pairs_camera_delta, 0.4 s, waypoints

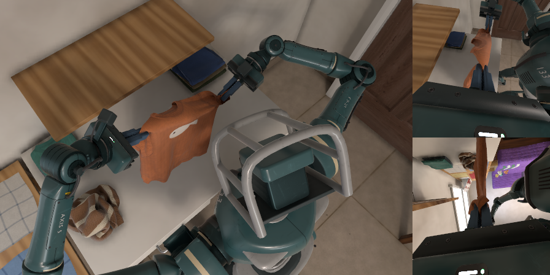R 52 -128 917, -70 71 1, 69 69 -20, 4. L -154 -8 719, 50 -26 83, 66 73 -17, 2. Base. Camera 1891, 1 -43 -90

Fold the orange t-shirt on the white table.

R: position x=-19 y=+35 z=+44 rotation rx=-2.9 ry=-2.0 rz=-2.1 grip=+2 | L: position x=+26 y=-37 z=-15 rotation rx=+0.1 ry=-0.3 rz=-0.3 grip=-2 | base forward=+0 left=+0 turn_left=+0.0
